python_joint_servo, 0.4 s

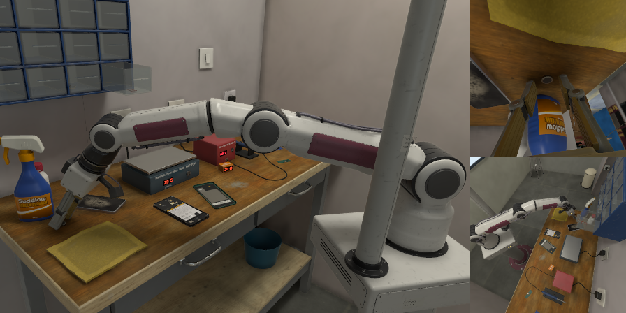R joints -77 72 30 -5 46 9, 233 842 875, 18 50 -85, -94 34 0, 38. Camera -583 601 1354, 90 -22 -37, -21 -98 5
arm.servo_j([-1.344, 1.252, 0.530, -0.089, 0.807, 0.164])
arm.gripper.move(0.038)

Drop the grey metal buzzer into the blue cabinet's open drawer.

arm.servo_j([-1.343, 1.265, 0.519, -0.089, 0.805, 0.164])
